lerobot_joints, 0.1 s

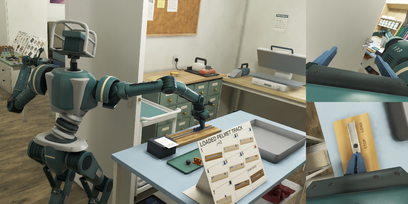R joints -38 111 1 68 -62 40 10, 455 -677 58, 35 -20 -91, -48 -88 1, 4. L joints 1 44 54 133 -46 83 -21, 272 268 337, 36 -93 -7, -93 -36 3, 110. Torso joints 320. Base. Camera -1400 -961 796, 90 31 -31, 35 -93 8
{"right_j1.pos": -37.6, "right_j2.pos": 111.2, "right_j3.pos": 1.3, "right_j4.pos": 68.5, "right_j5.pos": -62.2, "right_j6.pos": 39.9, "right_j7.pos": 9.9, "right_grip.pos": 4, "left_j1.pos": 0.6, "left_j2.pos": 43.8, "left_j3.pos": 54.2, "left_j4.pos": 132.8, "left_j5.pos": -46.1, "left_j6.pos": 82.7, "left_j7.pos": -20.6, "left_grip.pos": 100, "t1.pos": 320.0, "forward.pos": 0.0, "left.pos": 0.0, "turn_left.pos": 0.0}

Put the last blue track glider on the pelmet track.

{"right_j1.pos": -36.3, "right_j2.pos": 110.7, "right_j3.pos": 0.4, "right_j4.pos": 69.3, "right_j5.pos": -62.6, "right_j6.pos": 40.3, "right_j7.pos": 10.0, "right_grip.pos": 15, "left_j1.pos": 0.6, "left_j2.pos": 43.8, "left_j3.pos": 54.2, "left_j4.pos": 132.8, "left_j5.pos": -46.1, "left_j6.pos": 82.7, "left_j7.pos": -20.5, "left_grip.pos": 100, "t1.pos": 319.9, "forward.pos": -0.2, "left.pos": 0.0, "turn_left.pos": 0.0}
